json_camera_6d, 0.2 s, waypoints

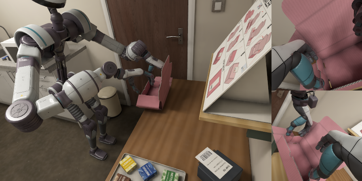R 52 -26 1050, 50 71 49, 83 -56 -4, 77, tips 22 9 153, 30 106 154, 6 107 155. L 164 -89 1206, 17 80 57, -95 -2 31, 71, tips 20 -11 153, 29 -101 154, 6 -102 155. Base. Camera 1576, -16 -80 -58
{"right": {"position": [0.052, -0.026, 1.050], "rotation": [-0.241, -0.429, 0.871, 0.831, -0.555, -0.043], "gripper": 0.077, "thumb": [0.022, 0.009, 0.153], "index": [0.030, 0.106, 0.154], "middle": [0.006, 0.107, 0.155]}, "left": {"position": [0.164, -0.089, 1.206], "rotation": [-0.264, 0.595, -0.759, -0.950, -0.022, 0.313], "gripper": 0.071, "thumb": [0.020, -0.011, 0.153], "index": [0.029, -0.101, 0.154], "middle": [0.006, -0.102, 0.155]}, "base": [0.000, 0.000, 0.000]}

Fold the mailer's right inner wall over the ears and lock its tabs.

{"right": {"position": [0.038, -0.013, 1.043], "rotation": [-0.109, -0.455, 0.884, 0.798, -0.570, -0.195], "gripper": 0.077, "thumb": [0.021, 0.009, 0.153], "index": [0.030, 0.107, 0.154], "middle": [0.006, 0.107, 0.155]}, "left": {"position": [0.167, -0.080, 1.213], "rotation": [-0.262, 0.600, -0.756, -0.950, -0.021, 0.312], "gripper": 0.069, "thumb": [0.021, -0.014, 0.153], "index": [0.030, -0.102, 0.155], "middle": [0.006, -0.102, 0.155]}, "base": [0.000, 0.000, 0.000]}
